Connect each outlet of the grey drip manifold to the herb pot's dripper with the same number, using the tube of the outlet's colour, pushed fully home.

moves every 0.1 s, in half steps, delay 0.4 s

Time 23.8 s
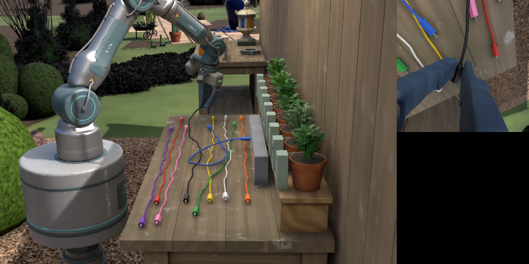C519 R500641736485597517434477571012e444527679

R502498377498520499500
R501500376498514499500
R501502376497512501500
R501502374497512501500
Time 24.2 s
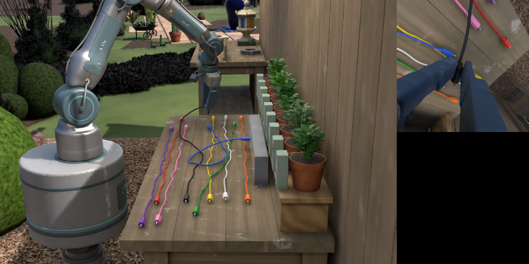C519 R503637716493597523472476593012e437519664

R501502374496512499500
R501500374496512499500
R499500375497512501500
R501502374497512501500
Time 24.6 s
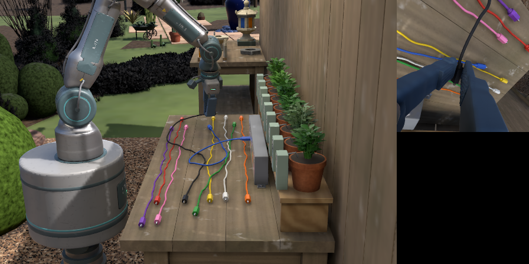C519 R504638693496597524482476595012e434516656

R501504374498512499500
R500502378498512499500
R501502382496510501500
R507506389496508501500
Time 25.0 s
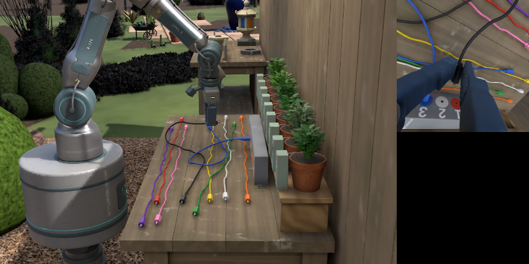C519 R505638666498597524492476597012e432515647

R513512395497506501500
R520520399498504499500
R527526406498502499500
R528528421
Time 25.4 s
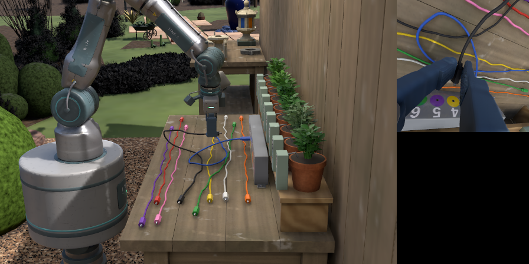C519 R506639637501597523502477597012e434516636

R527524435
R522518452
R515512467
R507506484
